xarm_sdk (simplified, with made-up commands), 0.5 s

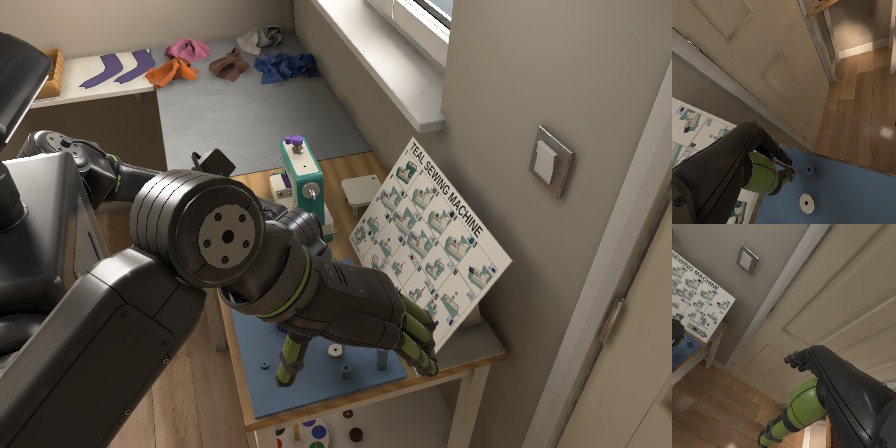R 360 -336 510, 0 0 -100, 100 0 0, 96, tips 15 -12 123, 21 106 124, 4 106 125, -13 107 122, -28 104 102. L 461 -10 116, -2 0 -100, -71 71 2, 0, tips 15 -37 124, 17 -53 126, 7 -44 67, -9 -40 60, -21 -39 54. Base. Camera 261 -632 930, 22 73 -64, 96 -30 -1
right.set_servo_cartesian([360.2, -336.2, 510.2, -179.9, -0.1, 89.9])
right.set_gripper_position(850)
right.move_thumb(15.0, -11.9, 123.1)
right.move_index(21.1, 105.6, 124.2)
right.move_middle(4.0, 106.2, 125.3)
right.move_ring(-12.5, 106.7, 121.6)
right.move_little(-28.1, 104.3, 102.2)
left.set_servo_cartesian([460.7, -10.0, 115.8, 179.1, -0.5, -134.9])
left.set_gripper_position(0)
left.move_thumb(14.8, -36.8, 124.4)
left.move_index(17.4, -52.6, 125.9)
left.move_middle(6.7, -43.8, 67.2)
left.move_ring(-9.4, -39.8, 59.6)
left.move_little(-20.8, -39.2, 53.8)
base.move(0.0, 0.0, 0.0)

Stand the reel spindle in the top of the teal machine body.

right.set_servo_cartesian([360.2, -335.9, 510.3, -180.0, -0.1, 89.9])
left.set_servo_cartesian([466.9, 82.9, 185.3, 179.0, -0.5, -134.9])
left.move_thumb(16.9, -47.7, 120.4)
left.move_index(18.6, -41.9, 122.1)
left.move_middle(6.7, -43.8, 63.6)
left.move_ring(-10.4, -40.7, 57.1)
left.move_little(-21.0, -40.4, 51.7)
